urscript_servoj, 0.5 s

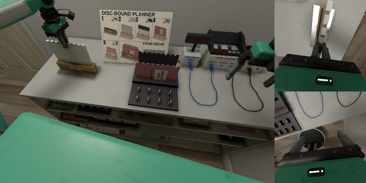R joints 99 58 -82 118 -78 101 -118, 486 -270 1012, 0 0 -100, 0 -100 0, 110. L joints 103 72 -99 91 94 -93 -68, 568 531 947, 0 1 -100, -100 -7 0, 11. Torso joints 546. Base. Camera 124 21 1326, 55 15 -82, 27 -96 0
servoj([1.7293, 1.0179, -1.4316, 2.0674, -1.3650, 1.7703, -2.0653]) # right
rq_move(0) # right
servoj([1.8016, 1.2630, -1.7324, 1.5836, 1.6344, -1.6295, -1.1823]) # left
rq_move(230) # left
set_torso([0.546])
set_base([0.000, 0.000, 0.0000])

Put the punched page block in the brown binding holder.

servoj([1.7435, 1.2683, -1.7410, 1.5895, 1.6160, -1.5655, -1.1825]) # left
rq_move(255) # left
